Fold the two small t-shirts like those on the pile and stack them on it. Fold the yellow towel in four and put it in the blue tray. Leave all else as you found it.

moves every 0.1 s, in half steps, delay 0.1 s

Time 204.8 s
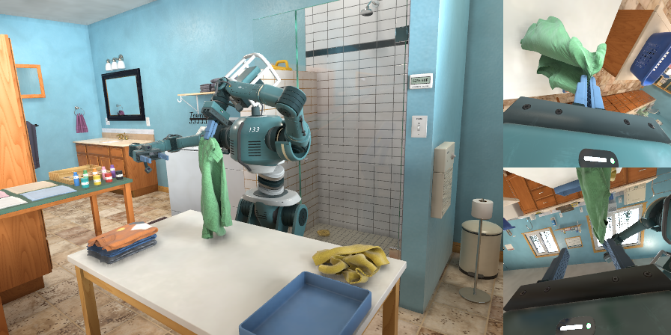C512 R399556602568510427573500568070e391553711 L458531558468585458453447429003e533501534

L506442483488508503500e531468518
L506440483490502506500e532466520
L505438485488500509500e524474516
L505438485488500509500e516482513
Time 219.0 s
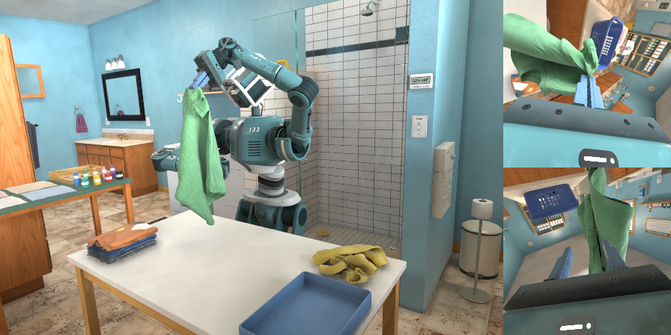C512 R452567546476500403597500476054e396561627 L454489520451562439462421452003e543495538

R494496468500498500492
R492498469e503488492
R493498473
R496498474
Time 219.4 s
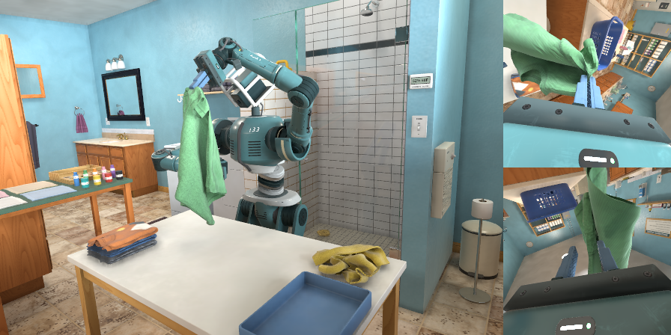C512 R451567539476500403597500476038e397560625 L454489520451562439462421452003e543495538

R494500474
R495500476
R496500478
R495500476
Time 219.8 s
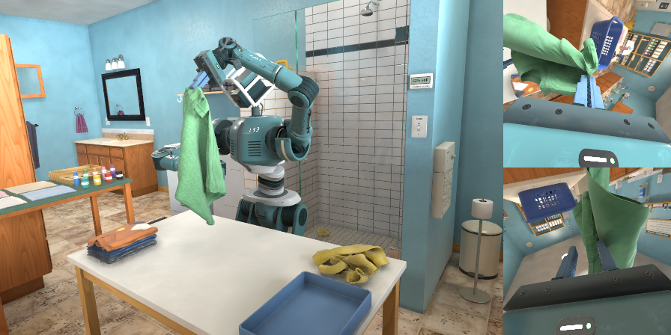C512 R450567534477500403597500477038e398559624 L454489520451562439462421452003e543495538

R494500479
R494500481e507492491
R496500480
R498500484
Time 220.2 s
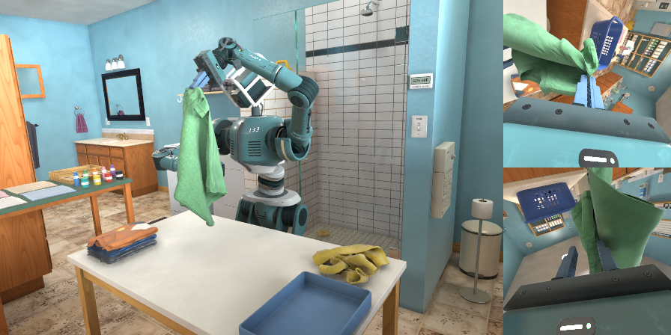C512 R449567529476500403597500476038e399559623 L454489520451562439462421452003e543495538

R497500486
R497500493
hold
hold
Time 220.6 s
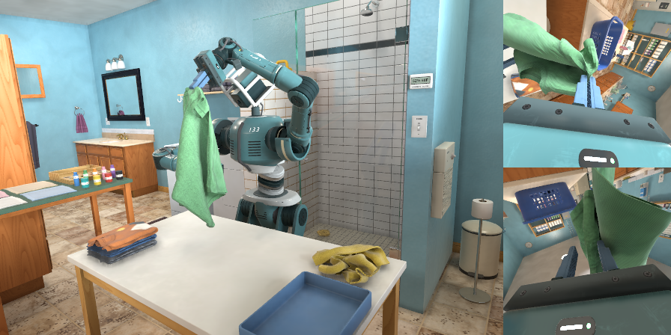C512 R448567526477500403597500477038e399558622 L454489520451562439462421452003e543495538

hold
hold
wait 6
R499500498500500500494
R498500494500500500488
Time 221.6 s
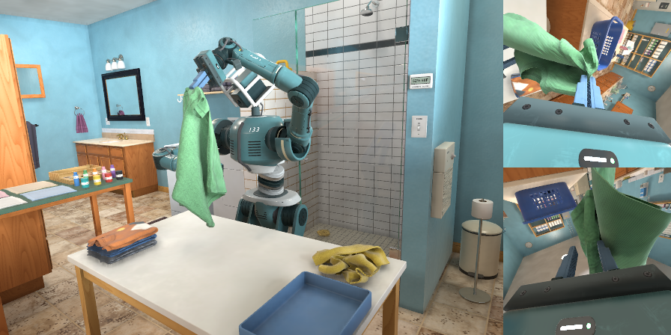C512 R448567526477500403597500477038e399558622 L454489520451562439462421452003e543495538

R499500492
R499500492500500500496
R498500490
R497500488500500500495
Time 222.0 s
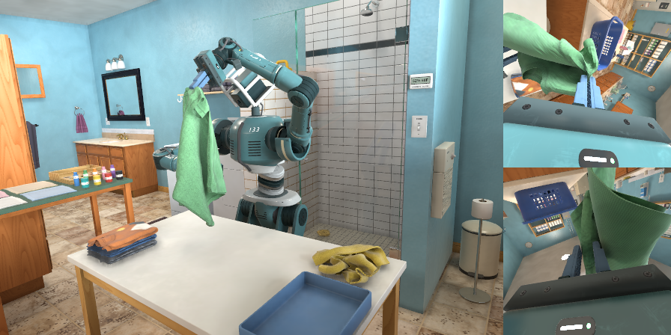C512 R448567524477500403597500477022e400558621 L454489520451562439462421452003e543495538

R498500490
R499500492
hold
hold
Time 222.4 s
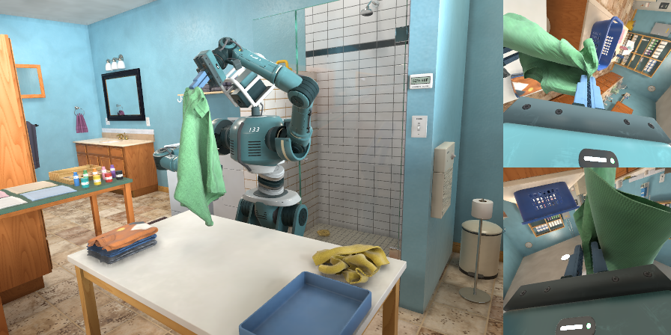C512 R447567522477500403597500477017e400558621 L454489520451562439462421452003e543495538

hold
R500500500500500500491
R499500498500500500491
R499500498500500500493
